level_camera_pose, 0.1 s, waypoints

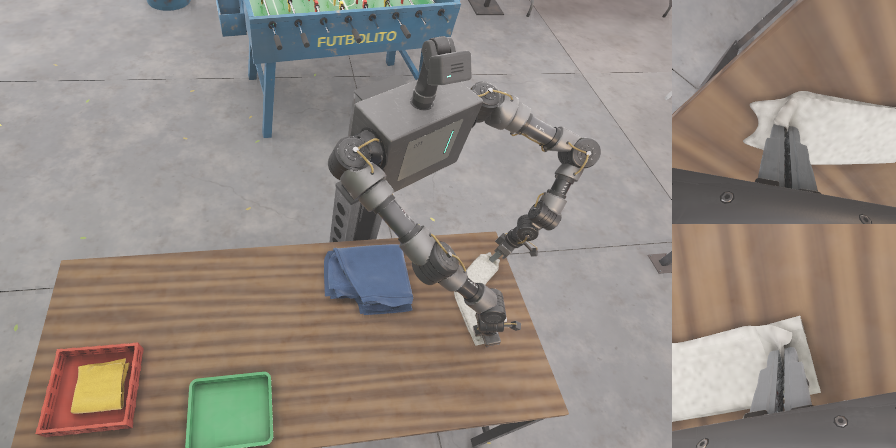R 634 1412 540, 31 94 14, 18 9 -98, 4. L 729 1413 852, -24 97 -6, -67 -21 -72, 2. Base. Camera 2239, 6 82 57, 100 -8 0
R658853385531594514518509402004 L682853463476597494433479428002 B500500500

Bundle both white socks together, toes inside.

R659853385530594515519509402014 L682853463476597494433479428013
